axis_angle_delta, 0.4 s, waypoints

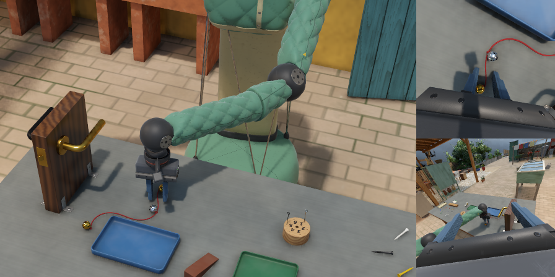R 622 -362 533, 89 41 -22, 43 -90 3, 110. L 989 -121 23, 6 0 -100, 5 -100 0, 30. Camera 2220 232 1277, -76 -13 -63, -19 98 2

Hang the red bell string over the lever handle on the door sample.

right position: -0.1 0.0 0.0; rotation: -0.65 -0.76 0.01 0.1
left position: -0.1 -0.1 -1.4
